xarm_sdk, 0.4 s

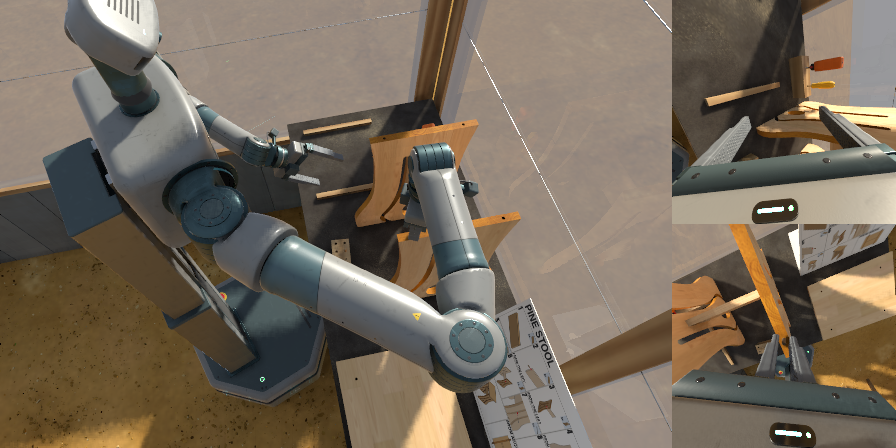R 452 -322 1179, 0 0 -100, -77 -64 0, 19. L 451 110 913, 74 -27 -62, 58 -21 79, 128. Base. Camera 79 -661 2099, 22 43 -88, 85 -52 -5
right.set_servo_cartesian([452.2, -322.5, 1178.8, 179.8, -0.1, -50.0])
right.set_gripper_position(127)
left.set_servo_cartesian([450.6, 110.4, 912.6, 128.0, -0.3, 70.0])
left.set_gripper_position(849)
base.move(0.0, 0.0, 0.0)

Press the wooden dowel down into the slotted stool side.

right.set_servo_cartesian([452.0, -322.2, 1188.0, 179.8, -0.2, -50.1])
left.set_servo_cartesian([449.8, 110.7, 912.9, 127.9, -0.4, 69.9])
left.set_gripper_position(850)
